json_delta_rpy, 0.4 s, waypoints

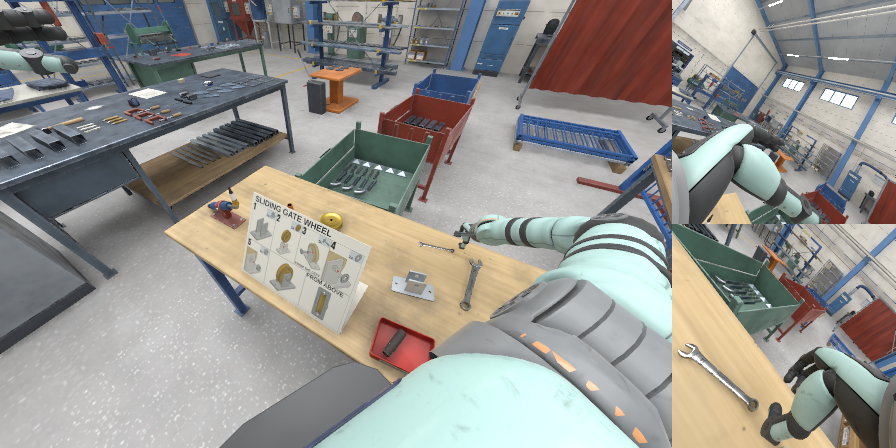R 314 -702 66, 6 2 -100, 67 -74 2, 19, tips 13 16 90, 14 59 91, 6 37 62. L 441 69 678, 20 -98 -5, -96 -19 -23, 81, tips 13 10 103, 18 -89 104, 3 -89 105. Base. Head -29 46. Camera 64 -40 713, 61 -33 -72, -48 -88 0

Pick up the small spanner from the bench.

{"right": {"position": {"x": 1.4, "y": 1.1, "z": -6.9}, "rotation": {"roll": -1.0, "pitch": 3.1, "yaw": 2.3}, "grip": 0.21, "thumb": {"thumb_x": 0.3, "thumb_y": 3.2, "thumb_z": -0.1}, "index": {"index_x": 0.0, "index_y": 1.1, "index_z": 0.1}, "middle": {"middle_x": -0.9, "middle_y": 0.0, "middle_z": 0.4}}, "left": {"position": {"x": -0.6, "y": 0.0, "z": 0.2}}, "base": {"forward": 0.0, "left": -0.1, "turn_left": 0.0}, "head": {"pan": -0.1, "tilt": -0.1}}
